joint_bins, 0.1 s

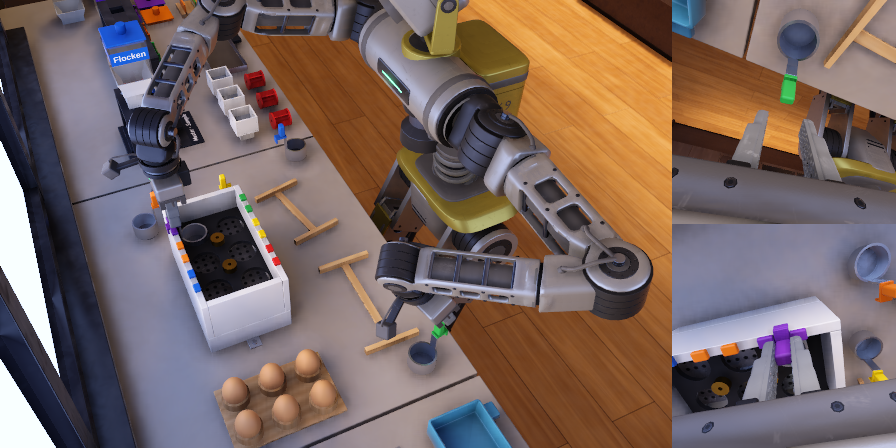R joints 102 12 -114 68 -70 75 51, 532 -61 159, 0 0 -100, 0 -100 0, 15. L joints 106 93 -120 134 -76 99 53, 178 326 142, -49 -10 -87, 20 -98 0, 33. Torso joints 406. Base. Camera 629 900 1070, -29 -64 -71, -91 41 0

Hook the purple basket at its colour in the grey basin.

128 128 128 128 128 128 128 60 128 128 128 128 128 128 128 77 128 128 128 128
